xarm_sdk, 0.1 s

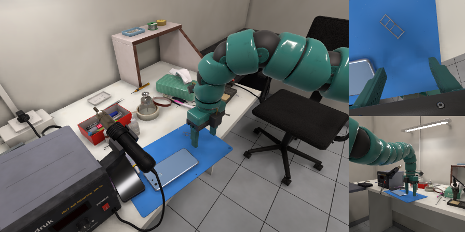R 487 332 36, 0 -1 -100, 55 -83 1, 70. Camera 75 454 472, 77 -6 -64, -9 -100 -2
arm.set_servo_cartesian([487.5, 332.2, 35.8, 179.6, 0.1, 33.6])
arm.set_gripper_position(543)

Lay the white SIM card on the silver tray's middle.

arm.set_servo_cartesian([486.6, 332.2, 33.3, 179.7, 0.2, 33.6])
